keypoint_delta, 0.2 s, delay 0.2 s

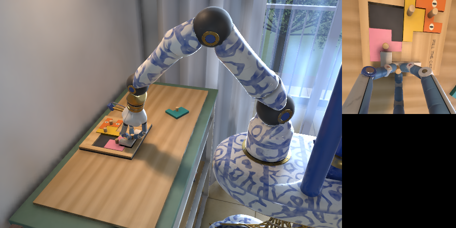R -163 671 860, -18 97 19, 69 -1 72, 10, tips 0 -15 145, 10 5 145, -11 5 144. Base. Camera 729, -1 56 83, 100 2 0

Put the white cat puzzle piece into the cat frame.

R501505500507501508494500494t500507497i495496497m506494496
